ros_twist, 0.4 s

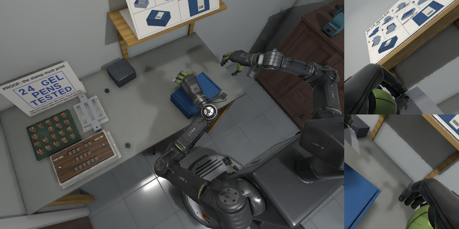R 509 -203 913, 18 5 -98, 95 23 18, 56, tips 15 11 124, 21 82 125, 4 83 125, -12 82 121, -27 85 109. L 568 35 928, 80 0 -60, -60 -2 -80, 0, tips 16 -44 122, 22 -54 125, 5 -55 124, -12 -49 120, -27 -53 109. Base. Camera 179 386 1668, 31 -26 -91, -53 -85 6

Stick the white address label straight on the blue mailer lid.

right_twist: {linear: {x: 0.000, y: -0.001, z: 0.000}, angular: {x: 0.00, y: 0.00, z: 0.00}}
right_gripper: {position: 0.057}
right_thumb: {thumb_x: 0.000, thumb_y: 0.000, thumb_z: 0.000}
right_index: {index_x: 0.000, index_y: 0.000, index_z: 0.000}
right_middle: {middle_x: 0.000, middle_y: 0.000, middle_z: 0.000}
right_ring: {ring_x: 0.000, ring_y: 0.000, ring_z: 0.000}
right_little: {little_x: 0.000, little_y: 0.000, little_z: 0.000}
left_twist: {linear: {x: -0.027, y: -0.033, z: -0.003}, angular: {x: 0.01, y: -0.04, z: -0.03}}
left_gripper: {position: 0.000}
left_thumb: {thumb_x: 0.003, thumb_y: 0.001, thumb_z: 0.003}
left_index: {index_x: -0.002, index_y: 0.003, index_z: -0.002}
left_middle: {middle_x: 0.001, middle_y: 0.003, middle_z: 0.000}
left_ring: {ring_x: 0.000, ring_y: 0.000, ring_z: 0.000}
left_little: {little_x: 0.000, little_y: 0.000, little_z: 0.000}
cmd_vel: {linear: {x: 0.000, y: 0.000}, angular: {z: 0.000}}
